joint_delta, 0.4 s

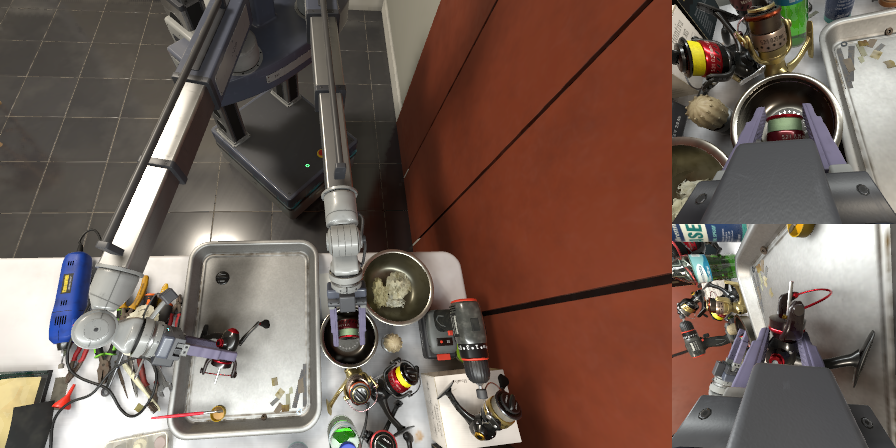R joints 56 200 190 55 -88 13, 659 -725 54, 70 43 -57, -58 -12 -80, 36. L joints -42 230 235 -3 -40 -3, 833 -528 38, 59 -49 -64, -69 -71 -9, 47. Torso joints 443. Camera 787 -590 768, -21 31 -93, 73 68 6

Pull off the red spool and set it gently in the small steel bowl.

R500501501499499501464 L500500500500500500514
